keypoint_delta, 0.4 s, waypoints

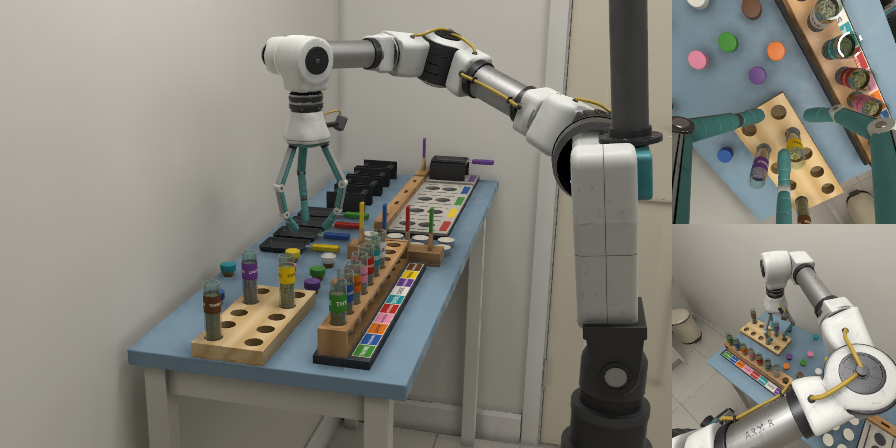R -49 454 1517, 1 100 0, 22 0 -98, 50, tips 0 -31 200, 27 16 200, -27 16 199. Base. Camera 1467, 0 29 96, 100 0 0

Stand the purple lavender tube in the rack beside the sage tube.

R401519462493500503498500495t500501500i500500500m500500500 B500500500
